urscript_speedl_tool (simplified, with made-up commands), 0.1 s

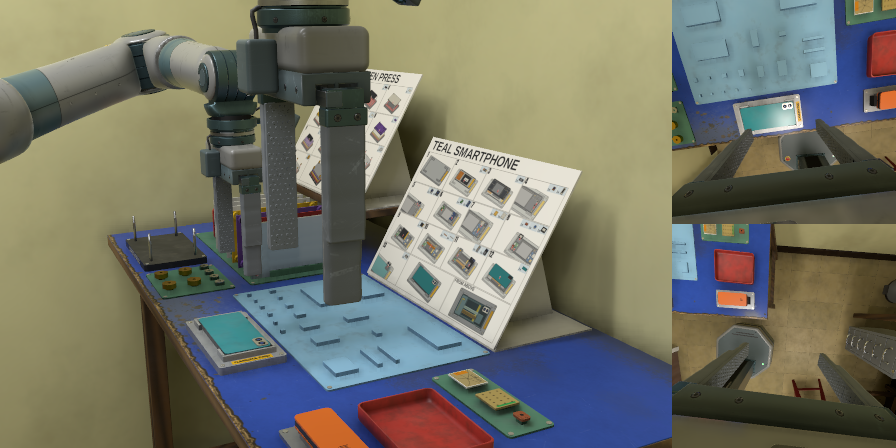R -23 167 548, 0 100 0, 35 0 -94, 128. L -148 326 1081, 0 100 0, 42 0 -91, 115. Base. Camera 1285, 0 25 97, 100 2 0

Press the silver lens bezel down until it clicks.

right: speedl(in_tool([0.000, 0.000, 0.000, 0.00, 0.00, 0.00]), a=5)
right: rq_move(0)
left: speedl(in_tool([-0.006, -0.003, 0.001, 0.00, 0.00, 0.00]), a=5)
left: rq_move(0)
set_base([0.000, 0.000, 0.00])
